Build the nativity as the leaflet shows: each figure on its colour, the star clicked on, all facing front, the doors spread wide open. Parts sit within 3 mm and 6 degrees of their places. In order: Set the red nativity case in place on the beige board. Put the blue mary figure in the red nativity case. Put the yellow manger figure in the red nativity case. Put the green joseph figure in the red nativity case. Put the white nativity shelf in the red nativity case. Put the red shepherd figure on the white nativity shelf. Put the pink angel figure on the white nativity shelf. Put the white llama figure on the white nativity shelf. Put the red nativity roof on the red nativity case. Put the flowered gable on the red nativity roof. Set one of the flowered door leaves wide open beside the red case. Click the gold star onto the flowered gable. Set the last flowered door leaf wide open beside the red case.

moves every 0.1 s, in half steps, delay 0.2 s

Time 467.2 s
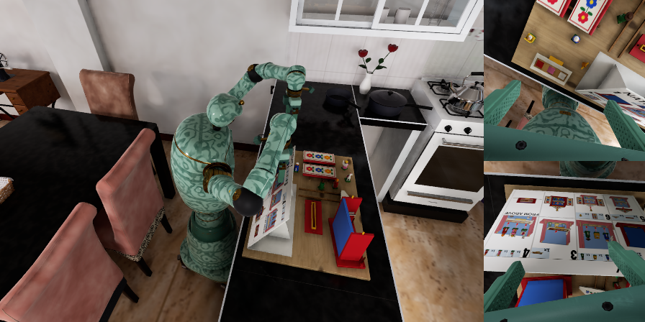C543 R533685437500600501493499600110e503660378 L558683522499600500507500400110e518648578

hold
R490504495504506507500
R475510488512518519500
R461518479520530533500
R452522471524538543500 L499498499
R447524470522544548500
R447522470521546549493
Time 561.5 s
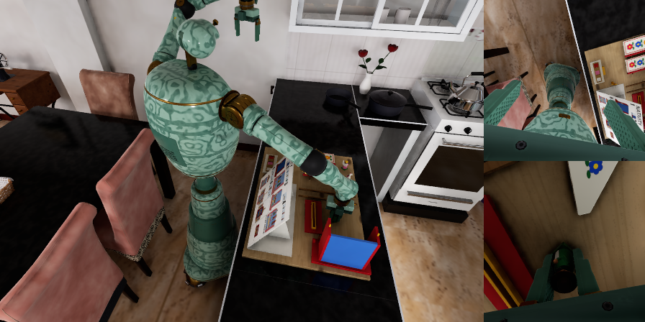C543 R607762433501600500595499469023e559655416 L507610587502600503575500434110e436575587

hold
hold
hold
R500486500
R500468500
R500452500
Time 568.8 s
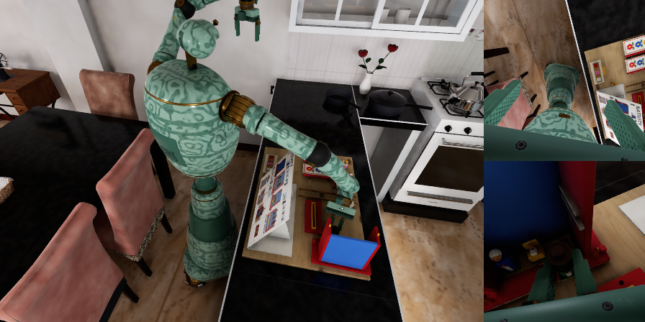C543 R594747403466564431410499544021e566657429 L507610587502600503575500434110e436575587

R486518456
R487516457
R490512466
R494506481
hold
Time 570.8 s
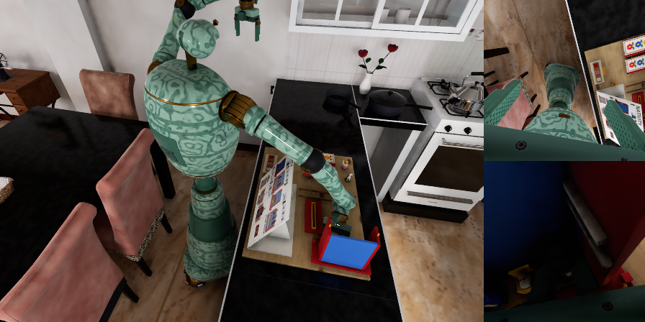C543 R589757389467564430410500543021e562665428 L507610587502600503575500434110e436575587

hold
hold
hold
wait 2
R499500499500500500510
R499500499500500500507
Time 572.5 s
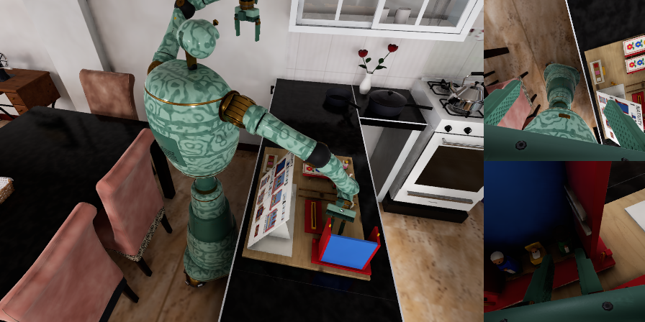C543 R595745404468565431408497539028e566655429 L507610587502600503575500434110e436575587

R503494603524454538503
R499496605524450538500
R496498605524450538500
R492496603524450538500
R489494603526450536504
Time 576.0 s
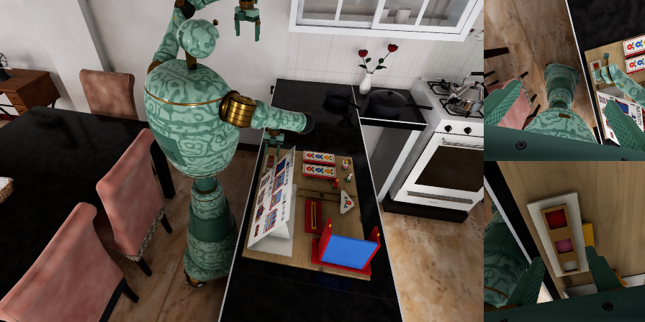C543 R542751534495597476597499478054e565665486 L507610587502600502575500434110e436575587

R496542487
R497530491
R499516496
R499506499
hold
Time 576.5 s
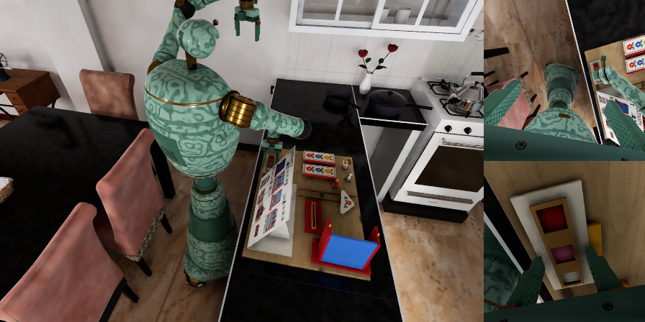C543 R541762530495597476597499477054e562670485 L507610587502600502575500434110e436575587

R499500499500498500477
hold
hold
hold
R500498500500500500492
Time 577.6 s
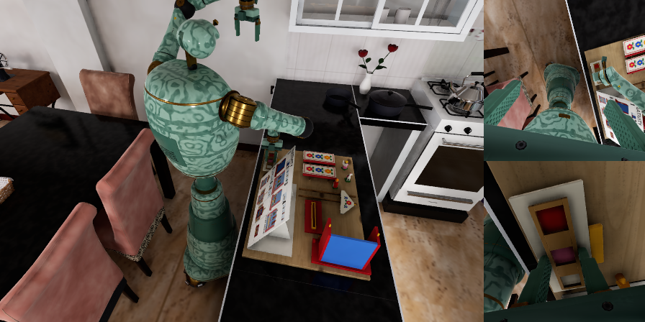C543 R541756530495597476598499478036e565667484 L507610587502600502575500434110e436575587

hold
R503494500500498500500
R521474508504488502500
R543450514511474503500
R566428512517460506500
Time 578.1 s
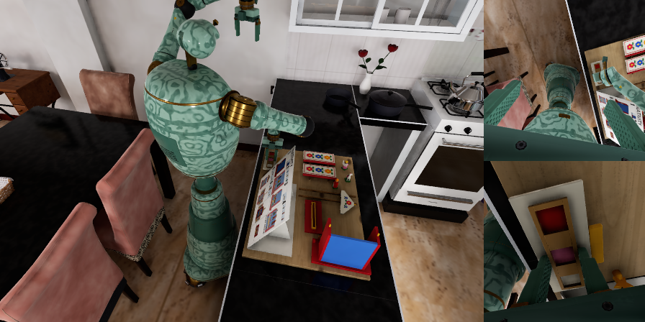C543 R542753530496597477598500482036e566665484 L507610587502600502575500434110e436575587

R582418503517452506500
R593422482515452508500
R596432463514456506500
R594444443513462505500
R590454427513466505500
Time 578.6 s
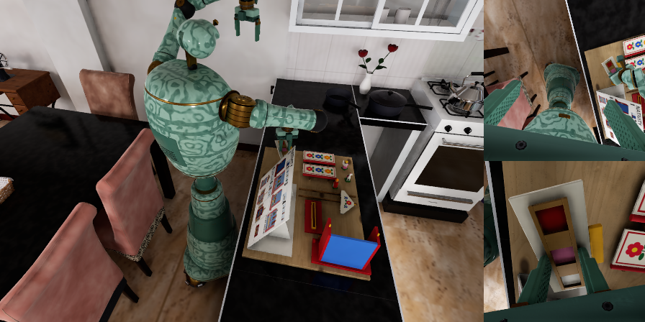C543 R564734528497599490597505522036e575649469 L507610588502600502575500434110e436575587

R585464415513470505500
R581468408514474503500
R576472402518476502500
R573472402521476499500
R571466406523472495500
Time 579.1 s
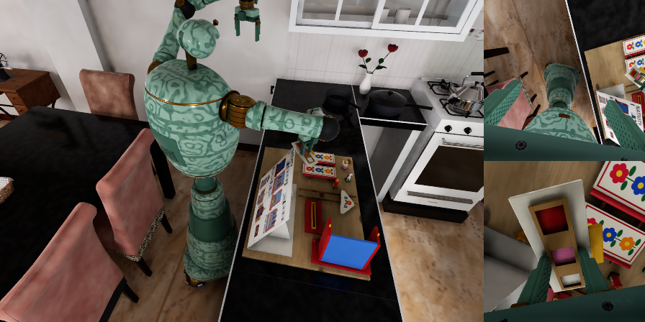C543 R586724506495600504588503548036e574640440 L507610587502600502575500434110e436575587

R574458412524470491500
R579452418521464481500
R584454420514460474500
R576470408504462472500
R563490395494466473500
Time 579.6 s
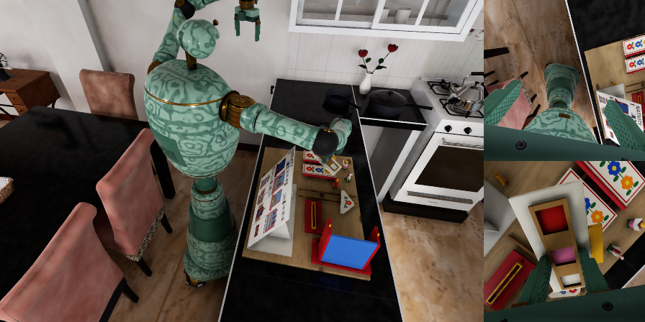C543 R606714483503597522568482571036e563635417 L507609587502600502575500434110e436575587

R544512383485470475500
R526528378481476479500
R509536374479480484500
R496538372479482486500e462498462 Le500500500
R486540374478482491500
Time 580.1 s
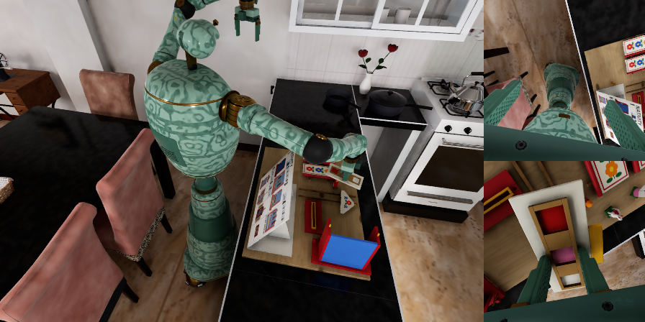C543 R617717452518597513544480588036e555633406 L507610587502600502575500434110e436575587

R478540376478482494500
R469540379477484496500
R466536384479486498500e468490475
R470534403485488498500e474496481
R476532421490492498500e482500487
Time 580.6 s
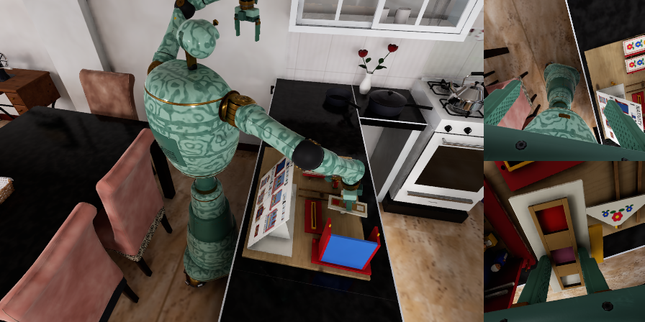C543 R611728420523597497529496596036e546631398 L507609587502600502575500434110e436575587

R482526446
R490518468
R496508487
hold
R500498500
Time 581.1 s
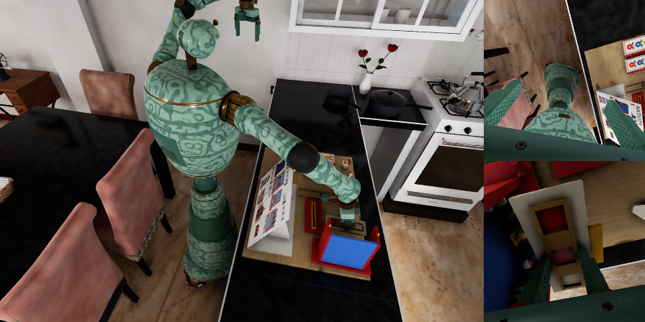C543 R607735407524597494525500597036e543631396 L507610587502600503575500434110e436575587

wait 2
R500500500500496500500
R501502499501492501500
R500500494501492501500
R499500493501494501500
R496500490
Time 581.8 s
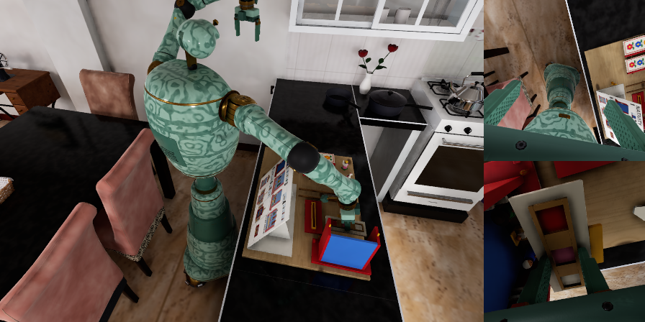C543 R607735407524597495522499598036e544632396 L507610587502600503575500434110e436575587

R496498490
R493498493500502500500
R493498498
R496500496499506501500
R499500493499510501500
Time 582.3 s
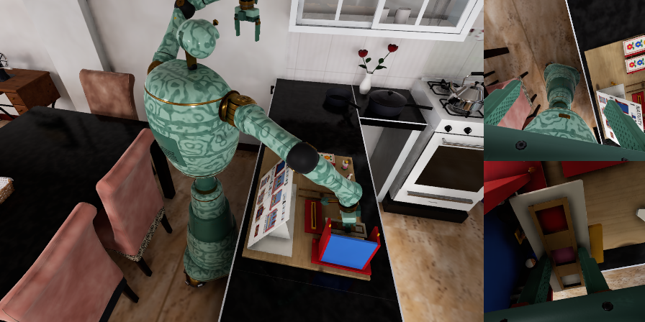C543 R607735405523597496520499598036e543631396 L507609587502600503575500434110e436575587

R500502494
R500506497
R500508500
R500510500
R500510500
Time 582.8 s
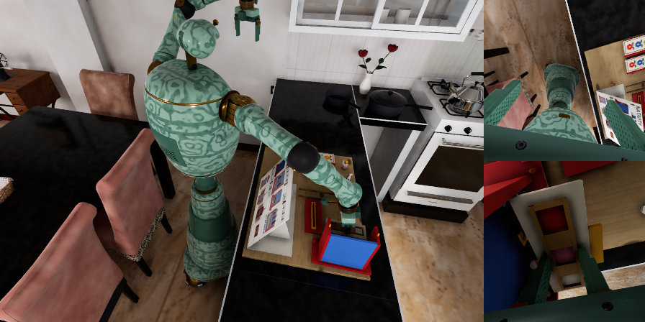C543 R607736403523597494525500597036e544632396 L507610587502600503575500434110e436575587

R500500500500500500500
hold
hold
hold
hold
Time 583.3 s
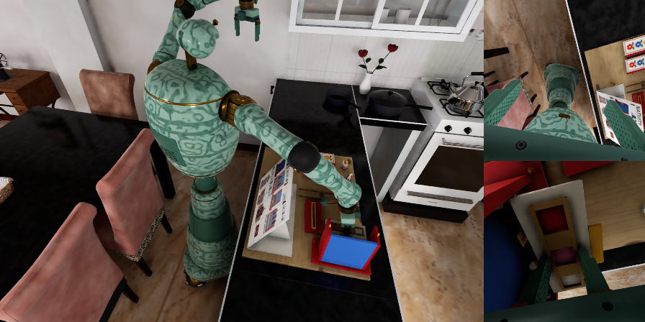C543 R607737404523597494525500597036e544632397 L507610587502600503575500434110e436575587

hold
hold
R497500497
R497500494503500500500
R496500490
R495500488
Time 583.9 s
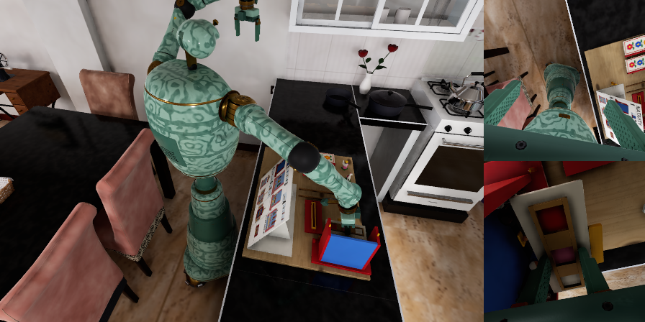C543 R607737403523597494525500597036e544632396 L507610587502600503575500434110e436575587

R495500488
R498500489
R498500489
R496500490
R496500490
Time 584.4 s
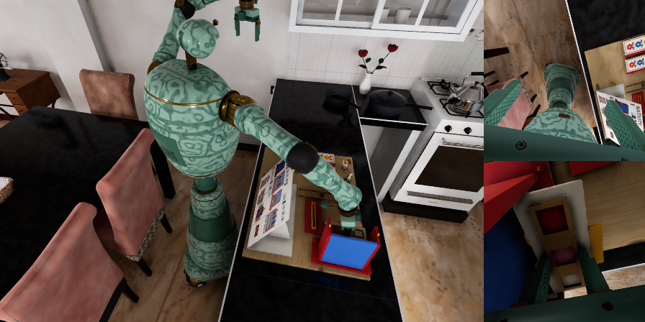C543 R606737400523597495525499597036e543632396 L507610587502600502575500434110e436575587

R496500490
R496500490
R496500490
R499500501
hold
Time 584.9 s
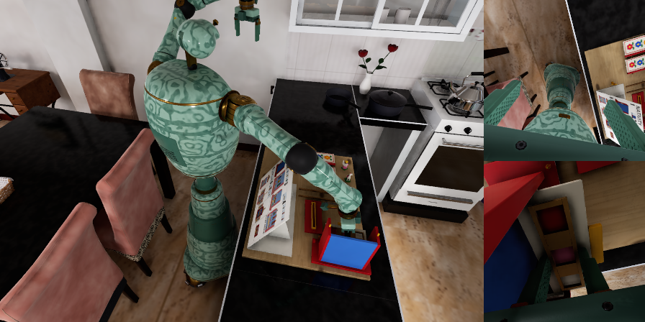C543 R605737398523597495525499597036e542631395 L507610587502600503575500434110e436575587

hold
hold
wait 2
R500500503500500500510
R500500503500502500505
R499500499499502501500
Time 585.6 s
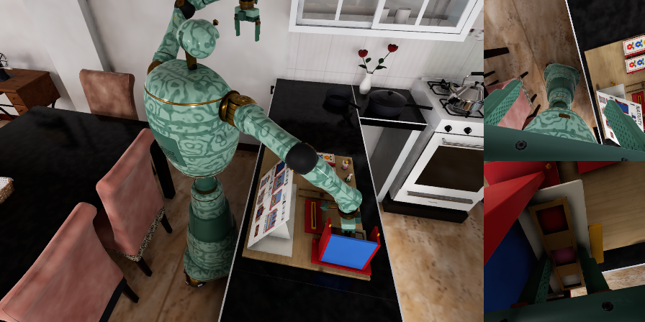C543 R605737398523597495525499597039e542631395 L507609587502600503575500434110e436575587

R499500493491500503500
R498498489484498504500
R498494486480500505500
R495492483477500505500
R494494481480500505500
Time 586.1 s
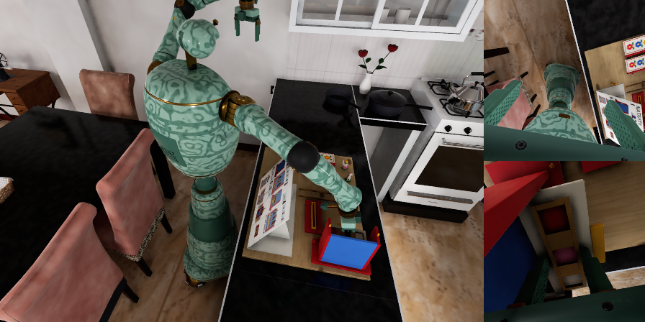C543 R605737397521597487525507597041e544630397 L507610587502600503575500434110e436575587

R494496481483500505500
R495498480489500502500
R495500480
R494500479
R494502479
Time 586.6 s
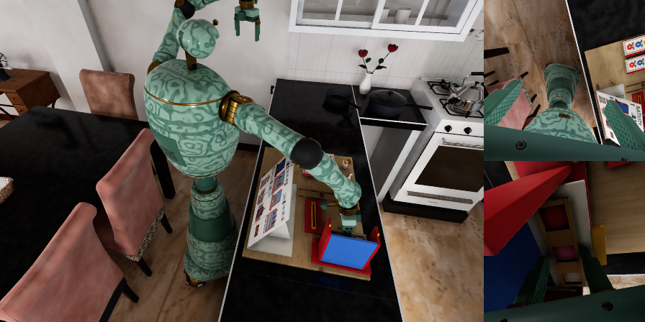C543 R604735392518595474524522595041e546629398 L507610587502600503575500434110e436575587

R495502480
R498502483
R499502490
hold
hold
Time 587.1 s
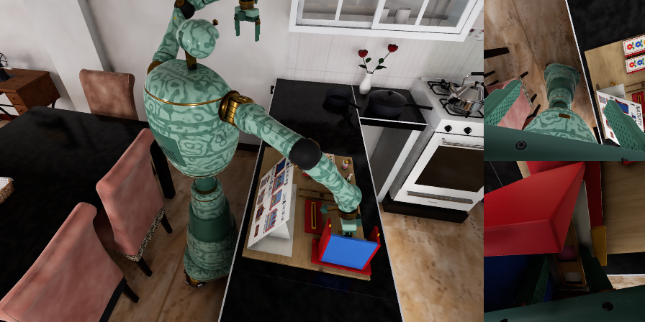C543 R602735388518595474524522595041e545629397 L507610587502600502575500434110e436575587

hold
R499502496
R497502494
hold
R497502494
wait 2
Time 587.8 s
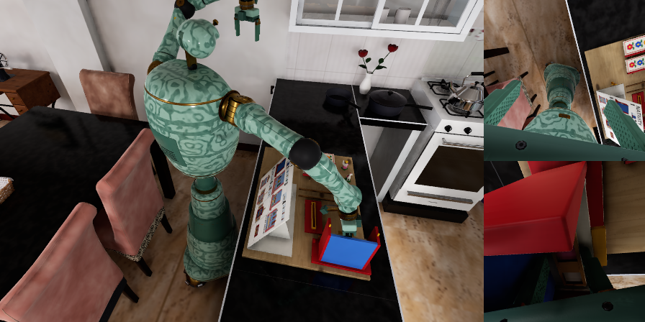C543 R602735388518595474524521595042e545629397 L507610588502600502575500434110e436575587

R497492500
R497480508
R498464521
R497454538e481484488
R502452558e483484491
R508456577501500499500e496490498
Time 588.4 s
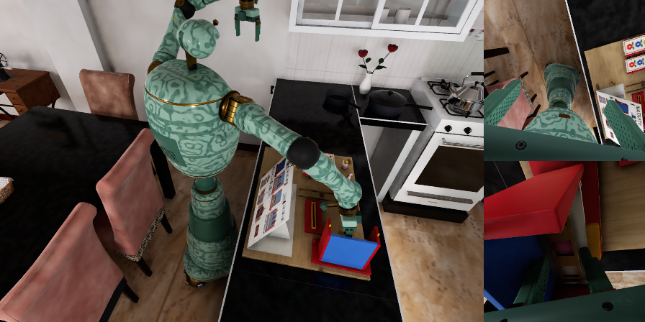C543 R602730390518595473524522594041e543627396 L507609587502600503575500434110e436575587

R516468594503500494500e508496506
R521482608505500490500e521508514
R524492620506498486500
R525498624506498486500
R524500625506498486500
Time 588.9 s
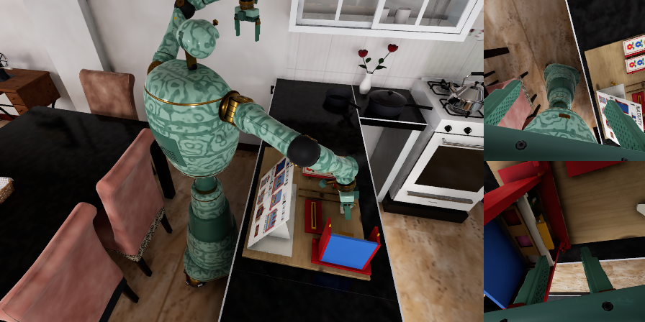C543 R606721417524594476525518595041e545626397 L507610587502600503575500434110e436575587

R524502625506498489500
R524508625505498490500
R524514623505500490500
R521528620505500490500
R520542615505498490500
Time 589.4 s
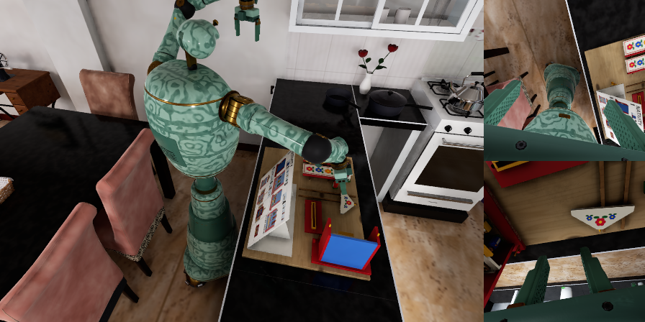C543 R613723449534592480526511596041e558634410 L507609587502600503575500434110e436575587

R520556610505498490500e549546588
R517564604506498489500e542548592
R518572595506498489500
R514578583505498487500
R510570561505498487500
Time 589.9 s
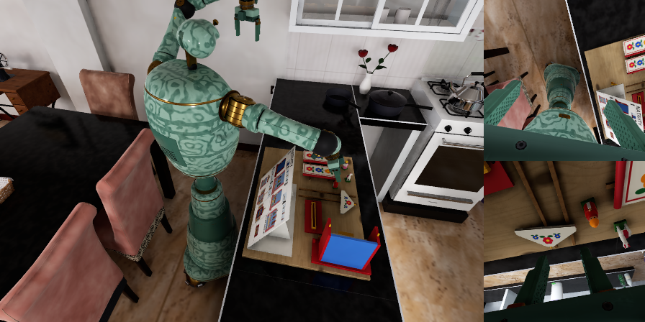C543 R618738478542589484526505596041e570647433 L507610587502600503575500434110e436575587

R504556537505498490500
R502532514
hold
R500500497
hold
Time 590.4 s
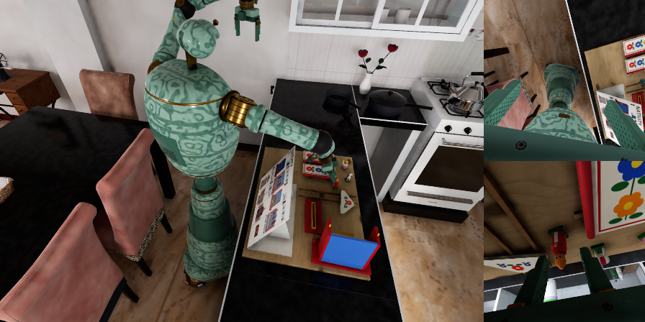C543 R620750488548587486526501597041e571656444 L507609587502600503575500434110e436575587

hold
hold
R506506492501498499500
R510514485
R516526485501498499500
R516532491
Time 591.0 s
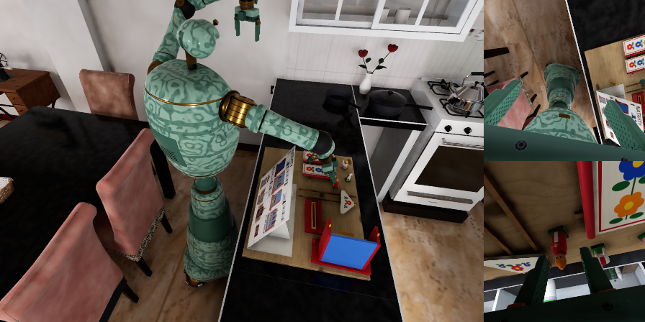C543 R621751486548587487525500597041e571657443 L507610587502600502575500434110e436575587

R513524496
R507514499
hold
hold
hold
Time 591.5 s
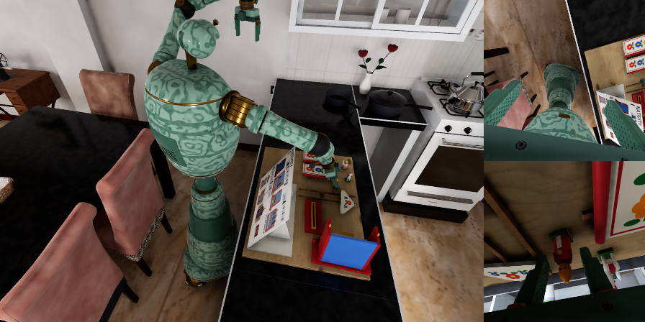C543 R624756485549586488524500597041e570660445 L507610588502600502575500434110e436575587

R500498500500500500473
hold
hold
hold
R499492499
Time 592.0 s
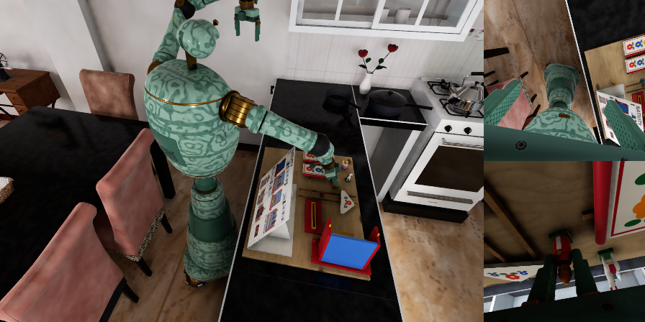C543 R624756485549587488524500597021e570660445 L507610587502600503575500434110e436575587

R499478499500500500490
R500468500
R500466500
R500474500
hold
hold
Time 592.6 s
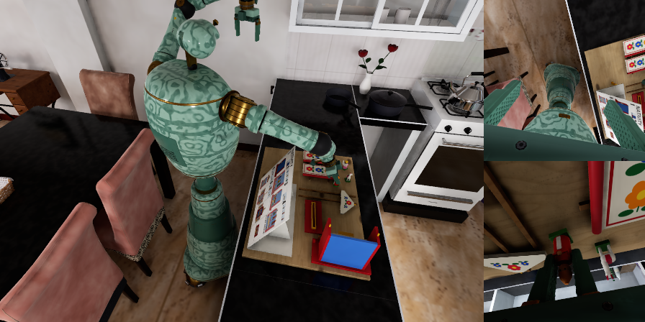C543 R624750485549587488524500597021e571656442 L507610587502600503575500434110e436575587

hold
R487476477501518499500
R475452452501538499500
R469434428500552500500
R462426412499562501500
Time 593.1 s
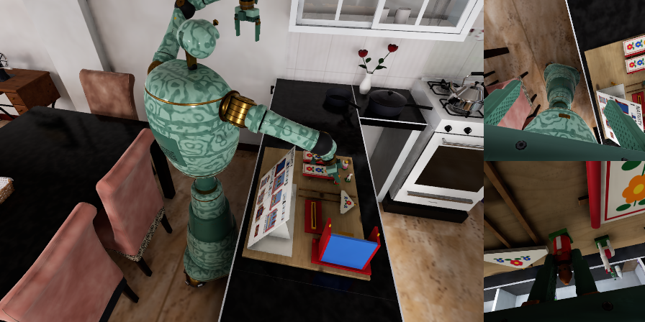C543 R622746481548586485532499595021e571653438 L507610588502600502575500434110e436575587

R460426401499568501500
R461432397497570500500
R463440390497570500500
R463446387499570501500
R465454383500570500500
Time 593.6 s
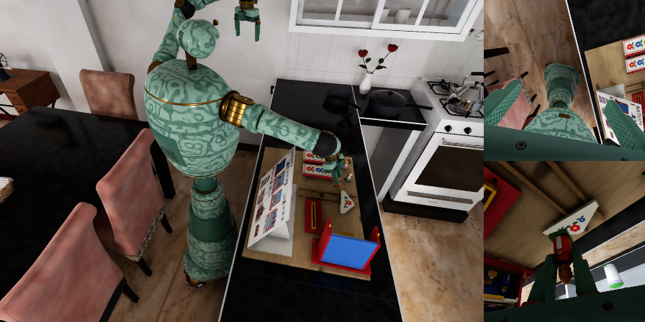C543 R613729458532587461578499563021e567642423 L507610587502600502575500434110e436575587

R463462381500570500500
R462472380497570500500
R461480378499570501500
R459490380499568501500
R459498388500564500500
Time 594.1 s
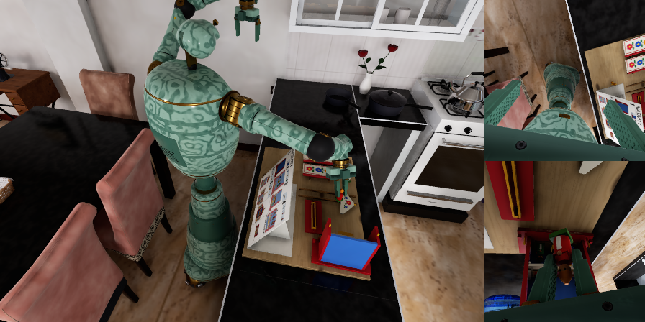C543 R604720430506587451599500511021e559635411 L507610587502600502575500434110e436575587

R464504411499554499500e476492474
R473504435499540499500
R486502467499520501500
R495500488
R499500501500500500500
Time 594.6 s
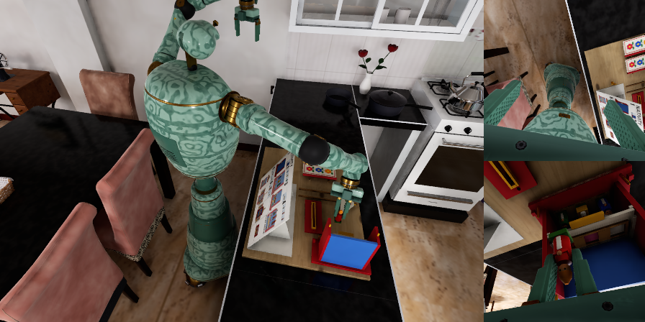C543 R594720404479587455590500457021e552630403 L507609587502600502575500434110e436576586

hold
hold
R495504483
R490510468
R486514456501500499500
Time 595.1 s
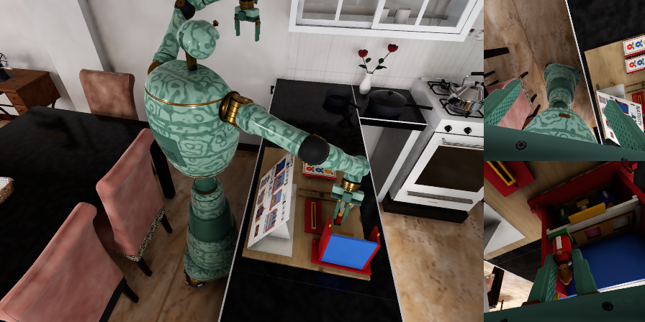C543 R594720403478587455590500457021e552630403 L507609587502600503575500434110e436576586

R485516451504500499500
R486514456
R490510466
R492506480
hold
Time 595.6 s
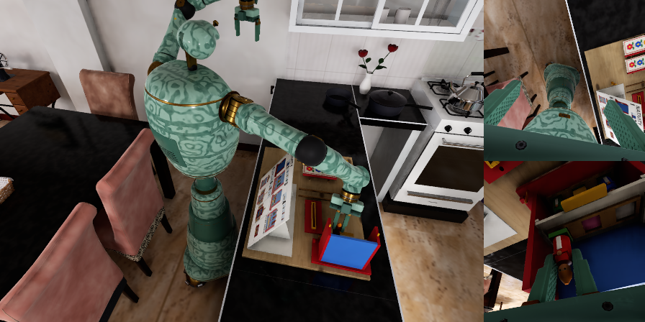C543 R590724392479588457590501457021e549629400 L507609587502600503575500434110e436576586

hold
hold
R499500499
R497504497
R497508497
R494508497501498499500
